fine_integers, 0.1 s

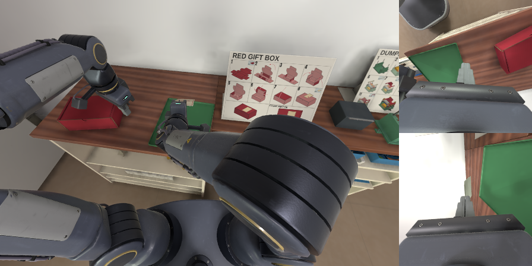R 477 65 972, 94 -4 -34, -34 1 -94, 0. L 418 256 1003, 14 0 -99, 51 86 7, 0. Base. Head 0 55. Camera 44 2 1408, 57 0 -82, 0 -100 0
47660,6499,97223,-14364,15007,-10489,0,41829,25557,100281,8041,28968,500,0,0,0,0,16,9597

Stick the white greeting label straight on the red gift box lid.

47656,6438,97229,-14370,15006,-10491,29,41825,25488,100293,8045,28970,509,0,346,6262,123,16,9594
